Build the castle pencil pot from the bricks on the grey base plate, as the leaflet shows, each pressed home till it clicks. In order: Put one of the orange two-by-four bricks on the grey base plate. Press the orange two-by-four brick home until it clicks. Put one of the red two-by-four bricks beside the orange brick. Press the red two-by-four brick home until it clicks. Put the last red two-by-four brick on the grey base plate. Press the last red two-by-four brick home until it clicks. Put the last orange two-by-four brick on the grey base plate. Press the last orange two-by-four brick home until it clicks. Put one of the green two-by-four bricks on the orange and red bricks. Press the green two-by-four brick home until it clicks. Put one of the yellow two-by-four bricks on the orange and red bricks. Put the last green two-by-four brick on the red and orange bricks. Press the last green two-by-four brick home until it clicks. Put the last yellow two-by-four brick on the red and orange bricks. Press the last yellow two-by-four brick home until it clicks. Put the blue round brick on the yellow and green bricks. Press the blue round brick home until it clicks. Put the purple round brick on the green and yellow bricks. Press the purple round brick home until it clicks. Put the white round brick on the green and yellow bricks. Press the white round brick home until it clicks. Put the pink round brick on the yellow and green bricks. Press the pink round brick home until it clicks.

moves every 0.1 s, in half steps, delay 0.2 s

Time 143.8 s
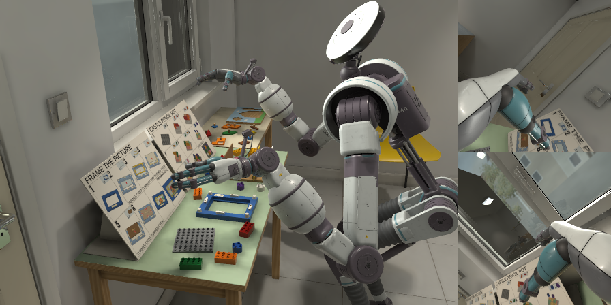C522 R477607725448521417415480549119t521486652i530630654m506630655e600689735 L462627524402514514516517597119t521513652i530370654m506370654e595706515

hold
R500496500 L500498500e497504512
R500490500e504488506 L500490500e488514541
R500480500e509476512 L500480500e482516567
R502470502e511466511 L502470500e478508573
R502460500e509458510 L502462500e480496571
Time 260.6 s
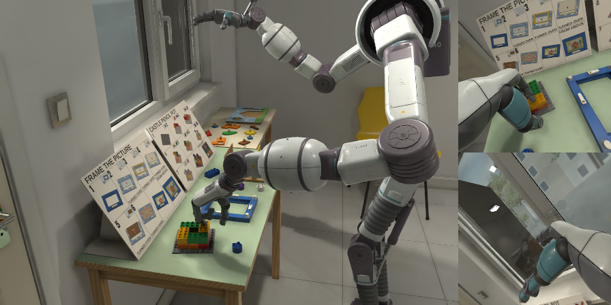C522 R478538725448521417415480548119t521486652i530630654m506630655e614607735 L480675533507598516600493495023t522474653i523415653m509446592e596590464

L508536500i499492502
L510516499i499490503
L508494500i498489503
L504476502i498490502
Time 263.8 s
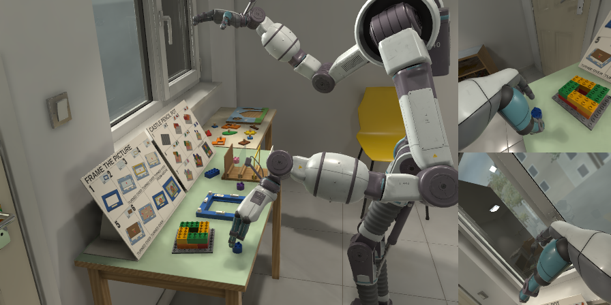C522 R477538725448521417415480548119t521486652i530630654m506630655e614606735 L500678516467594510539504592038t522482653i521402655m509446592e640634504

hold
hold
L500512498t500495500i501504500
L502522498t500491500i501508500
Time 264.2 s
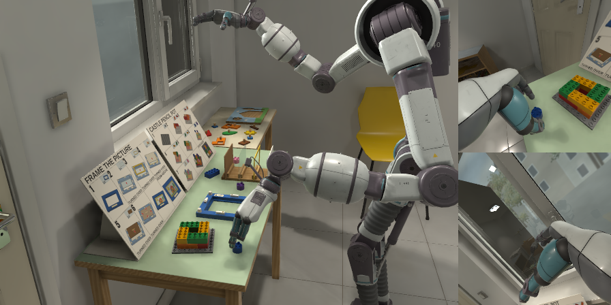C522 R477538725448521417415480548119t521486652i530630654m506630655e614607735 L500678516467594510539504592038t522482653i521402655m509446592e640634504

L502530500t500488500i501510500
L500530500t500489500i501511500
L500526500t500490500i501511500
L500520500t500491500i501506500
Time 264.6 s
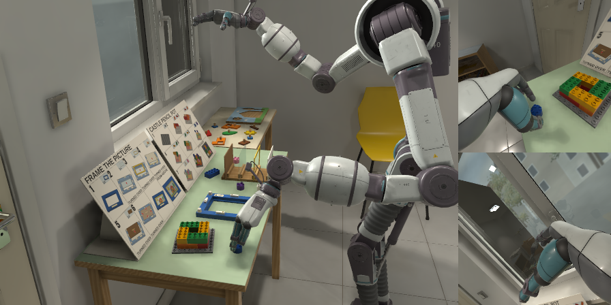C522 R477538725448521417415480548119t521486652i530630654m506630655e614607735 L500683516467594510539504592021t522471653i522412655m509446592e641635506

L500510502t500497500i501506500
Lt500500499i500504499
Lt500495498i501510498m500500498
Lt501489497i502514496m500501496
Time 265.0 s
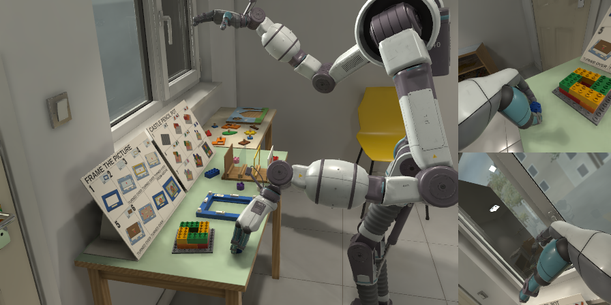C522 R477538725448521417415480548119t521486652i530630654m506630655e614607735 L500685516467594510539504592014t522467654i523418655m509446592e641636507

Lt501487497
Lt501485497i502514497m500500496
Li502513497m500500496
Lm500500496
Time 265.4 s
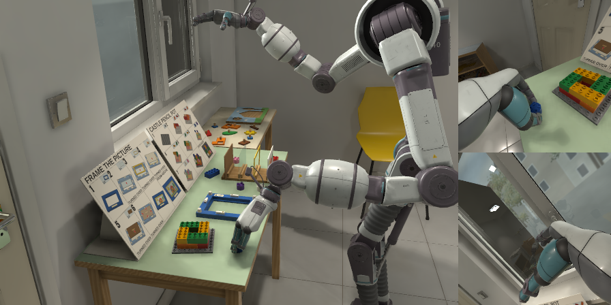C522 R477539725448521417415480548119t521486652i530630654m506630655e614607735 L500686516467594510539504592013t522467653i523420655m509447588e641636507

Lm500500496
L500498498e498496492
L500480500500502500500i502514496m500500496e497492484
L494456500500506500500e493488476
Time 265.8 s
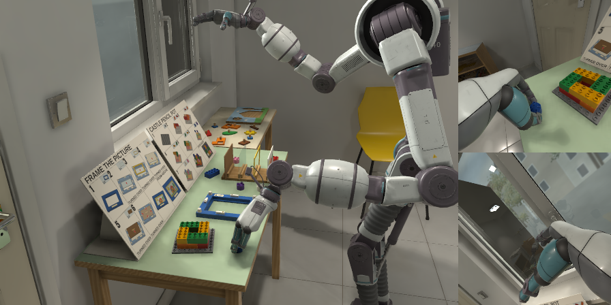C522 R477539725448521417415480548119t521486652i530630654m506630655e614607735 L500685516467594510539504592013t521466653i523420655m509446583e641635506

L472430504500514500500e472482461
L442416505500522500500m500499498e445474445
L410430507500528500500e415474447
L386458508500528500500e395476454
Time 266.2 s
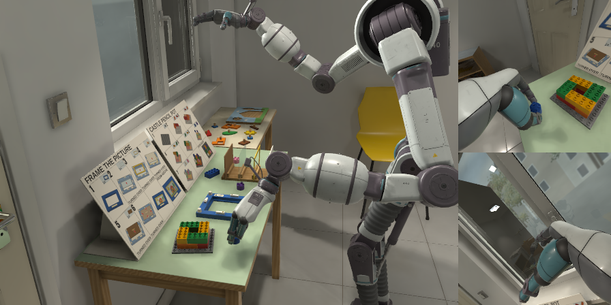C522 R478538725448521417415480548119t521486652i530630654m506630655e614607735 L495673517468594513547504588013t521466653i524420655m509446580e635632499

L376482511500528498500t502486496m500499499e386476462
L376494511502528500500e388476472
L384498510502526502500e401476481
L404504507500522502500
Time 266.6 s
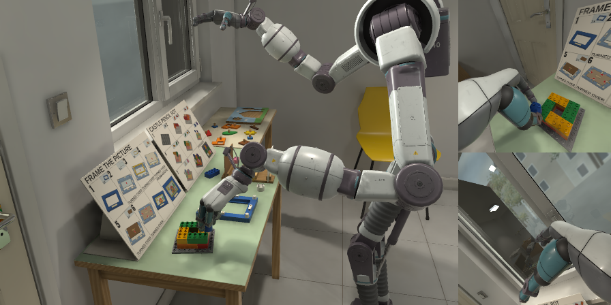C522 R477539725448521417415481548119t521486652i530630654m506630655e614607735 L471667520472594519564504577013t521466653i524420655m509445579e612627492

L440512505500514502500
L476520501
L498518500
L500508500
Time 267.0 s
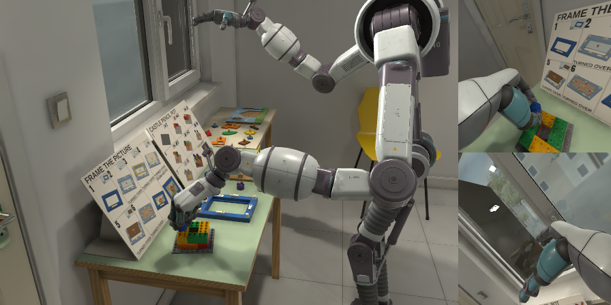C522 R477539725448521417415481548119t521486652i530630654m506630655e614607735 L457670522474594522572504569013t522466653i524420655m509444578e601624491

hold
hold
hold
hold
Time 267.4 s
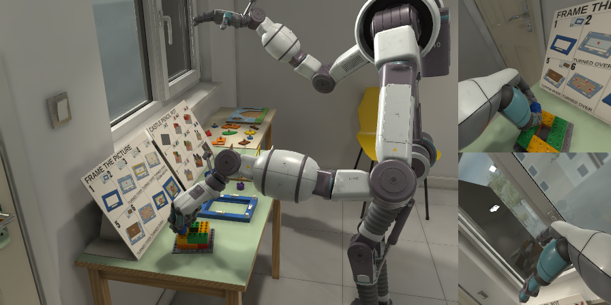C522 R477538725448521417415480548119t521486652i530630654m506630655e614607735 L457671522473594522572504569013t522466653i524420655m509444578e601625492

L500504500
L500510500500498500500
L500514500
L498512500
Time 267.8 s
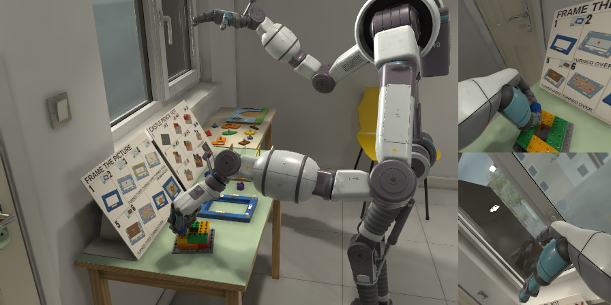C522 R477538725448521417415480548119t521486652i530630654m506630655e614607735 L457672522473594522572504570013t522466653i524420655m509444578e601625492

L498508500
L500508500
L500508500
L500508500t503487497
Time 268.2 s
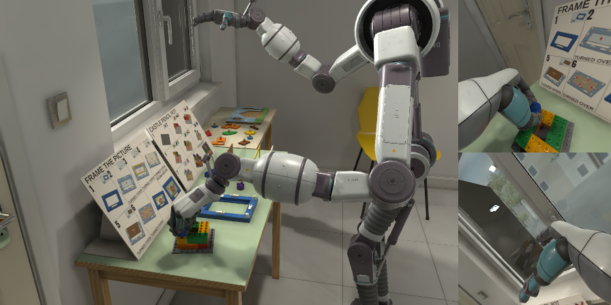C522 R477538725448521417415480548119t521486652i530630654m506630655e614607735 L457674522473594522571504570013t522466653i524420655m509444578e601626493

hold
hold
L500504500t501490498i501510498
L500500500t500496499i500503499
L500500500t500501500i500499500
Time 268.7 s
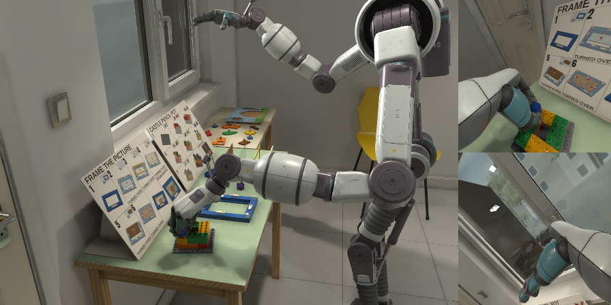C522 R477539725448521417415480548119t521486652i530630654m506630655e614607735 L457674522473594522571504570014t522466653i524420655m509444578e601626493

L500496500
L500486500t500501500
L500474500t500501500i500499500
L502466502502500500500t501503500i500497500e495488486
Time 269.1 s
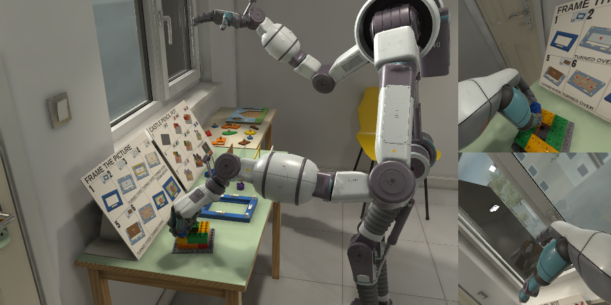C522 R477539725448521417415480548119t521486652i530630654m506630655e614607735 L457673522473594522571504570016t522468653i523418655m509444578e601626493

L506466506504500498500t500507500i499492500m500501504
L517480513508504492500t500506500m500500507
L525492523511508487500t499503500m500500507
L527502523511508487500m499500508
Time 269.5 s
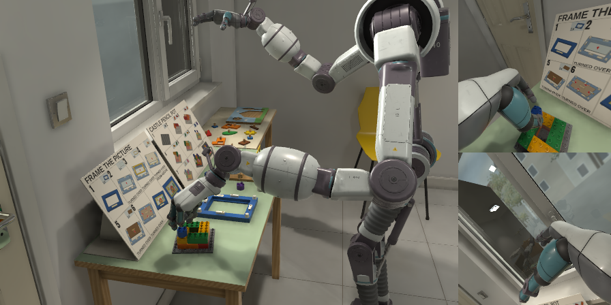C522 R477539725448521417415480548119t521486652i530630654m506630655e614607735 L459667523475594524572501569025t522474653i523412655m509445582e601624490

L519506517510506491500m499500507
L511512509m500501506
L502518504502502498500m500500503
L500524500m500500502
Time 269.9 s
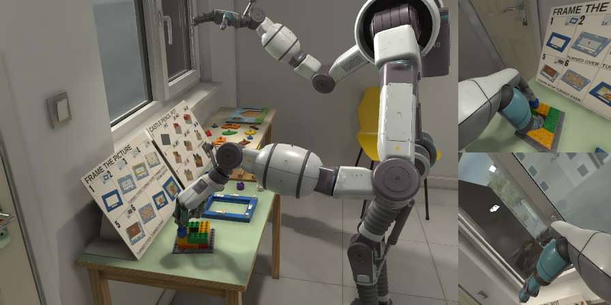C522 R477538725448521417415480548119t521486652i530630654m506630655e614607735 L463668527482593531575492566026t522474653i522410655m508445591e602623489

L500528498i499500500
L502534500
L502540502
L500538504i499497500
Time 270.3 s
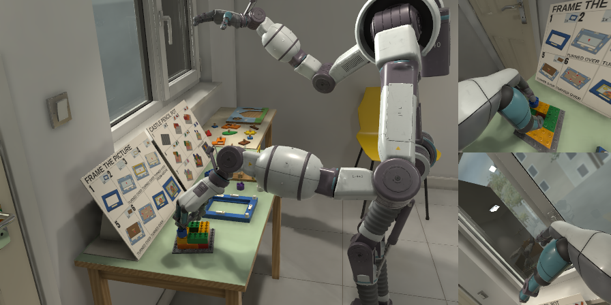C522 R478538725448521417415480548119t521486652i530630654m506630655e614607735 L463670527481593530575494566025t521474653i522412654m508446593e603624490

L502532504e498500500
L502516504i498495501e496494494
L502494504i498495501e491492490
L500478504i498495501e489490491
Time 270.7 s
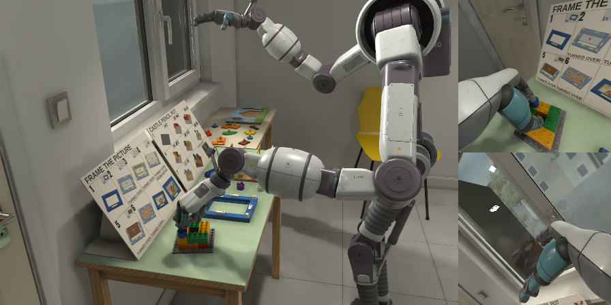C522 R478539725448521417415481548119t521486652i530630654m506630655e614607735 L463670527480594529575495566025t521474653i522412654m508445593e603623489

L498466502i499496501
L496468502i500501500
L502490500
L502502500
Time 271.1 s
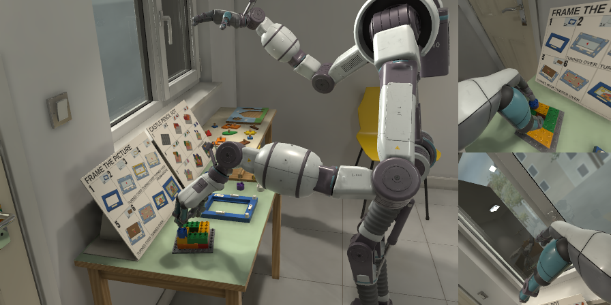C522 R477538725448521417415480548119t521486652i530630654m506630655e614606735 L463665527483593531575492566027t521474653i522408655m508445593e601622488

Li500502500
hold
hold
L502502500
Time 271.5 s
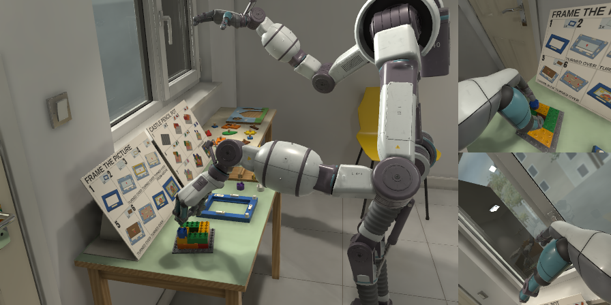C522 R477538725448521417415480548119t521486652i530630654m506630655e614607735 L463665527483593531575492566026t521474653i522410655m508446593e601622488

hold
hold
L500502500
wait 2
L507500512500506498500t500503500i500497500
L514498531498512498500t500507500i500493500
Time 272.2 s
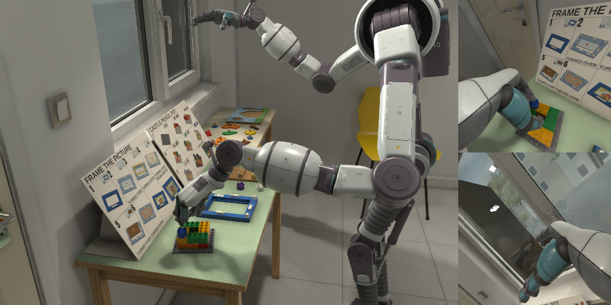C522 R477538725448521417415480548119t521486652i530630654m506630655e614607735 L463666527483593531575492566026t521474653i522410655m508446593e601622488

L528498565496524500500t500508500i500492500
L541498596496534502500e511492487
L548500614498540502500e511490487
L548500618498540502500e505492490
